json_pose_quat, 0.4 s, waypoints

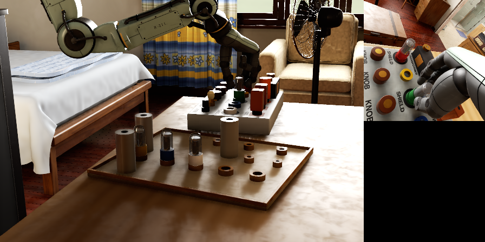R 609 225 107, 2 2 -100, 68 73 2, 27, tips 20 33 148, 32 78 149, 8 79 149, -13 52 68. Camera 911 -1252 433, -29 91 -28, 95 30 -2
{"arm": {"position": [0.609, 0.225, 0.107], "rotation": [0.006, 0.367, 0.930, 0.010], "gripper": 0.027, "thumb": [0.020, 0.033, 0.148], "index": [0.032, 0.078, 0.149], "middle": [0.008, 0.079, 0.149], "ring": [-0.013, 0.052, 0.068]}}

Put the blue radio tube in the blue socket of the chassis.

{"arm": {"position": [0.607, 0.214, 0.169], "rotation": [0.007, 0.379, 0.925, 0.011], "gripper": 0.036, "thumb": [0.020, 0.028, 0.148], "index": [0.031, 0.084, 0.150], "middle": [0.008, 0.084, 0.150], "ring": [-0.013, 0.048, 0.079]}}
